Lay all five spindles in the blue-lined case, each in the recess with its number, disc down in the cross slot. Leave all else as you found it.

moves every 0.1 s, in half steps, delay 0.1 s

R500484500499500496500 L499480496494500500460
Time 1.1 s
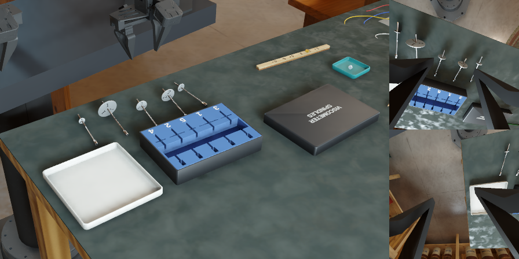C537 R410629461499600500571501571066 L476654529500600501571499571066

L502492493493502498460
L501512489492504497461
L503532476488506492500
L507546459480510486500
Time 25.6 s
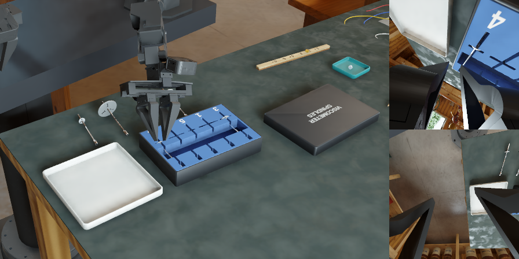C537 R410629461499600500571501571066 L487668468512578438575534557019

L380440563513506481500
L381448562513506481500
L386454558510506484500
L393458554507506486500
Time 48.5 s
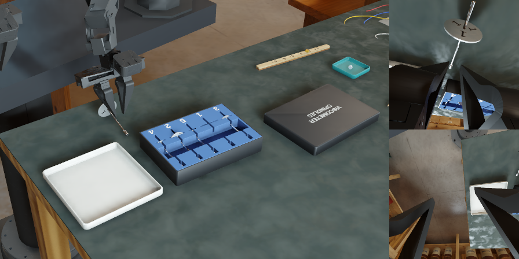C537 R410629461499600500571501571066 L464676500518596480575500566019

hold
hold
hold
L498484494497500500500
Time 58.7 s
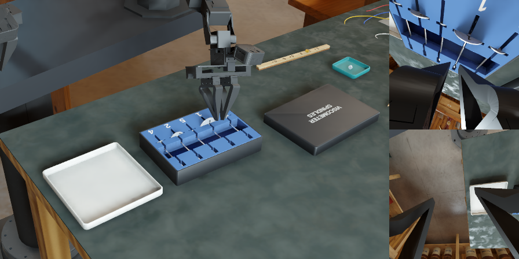C537 R410629461499600500571501571066 L517666485505588452573529561025

L437354568510502472512
L436378570512502471500
L448402559509502476500
L460418546503502482500
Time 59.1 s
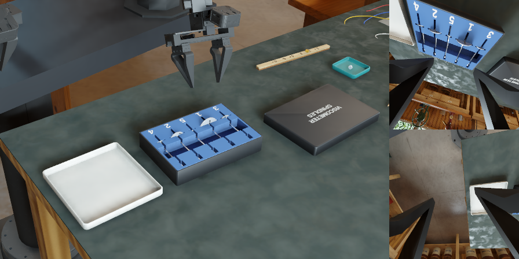C537 R410629461499600500571501571066 L509651495516591461576513563066

L475428530499502487500
L485434519
L491438511
hold
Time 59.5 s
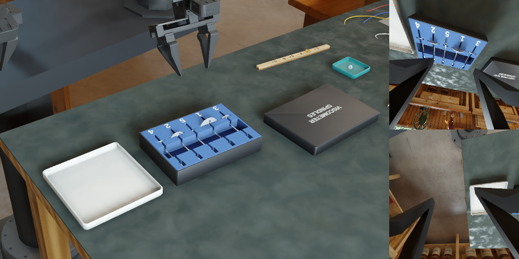C537 R410629461499600500571501571066 L504648501522592468578503563066

L497440503489500496500
hold
hold
hold
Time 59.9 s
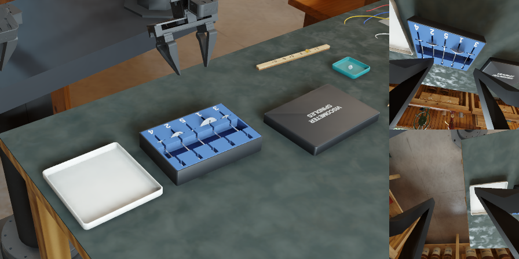C537 R410629461499600500571501571066 L504648502523592468578502563066

L496438498
hold
hold
hold
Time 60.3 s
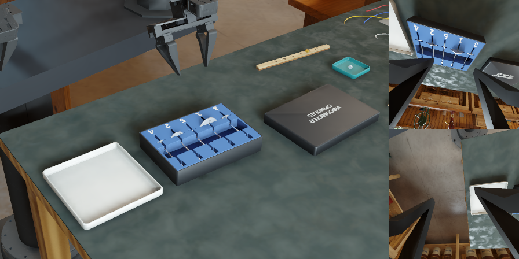C537 R410629461499600500571501571066 L503648502523592468578502563066

hold
hold
hold
hold
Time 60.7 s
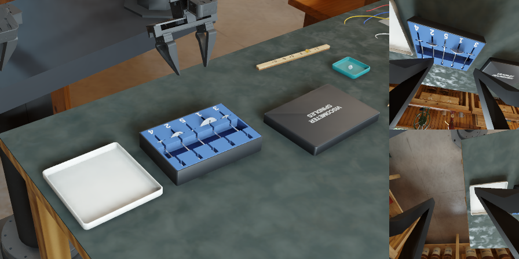C537 R410629461499600500571501571066 L503648502523592468578502563066

done
